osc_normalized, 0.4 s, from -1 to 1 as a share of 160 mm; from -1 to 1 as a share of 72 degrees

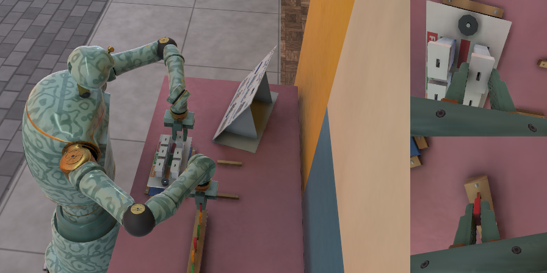R 482 -275 914, 0 0 -100, 98 -22 0, 8. L 427 38 949, 0 1 -100, 98 -22 0, 28. Base. Camera 386 -1251 2244, 8 70 -71, 100 -10 1

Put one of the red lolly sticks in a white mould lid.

[0.000, 0.000, 0.000, 0.000, 0.000, 0.000, 1.00, -0.001, 0.000, -0.091, 0.000, 0.000, 0.000, 1.00, 0.000, 0.000, 0.000]
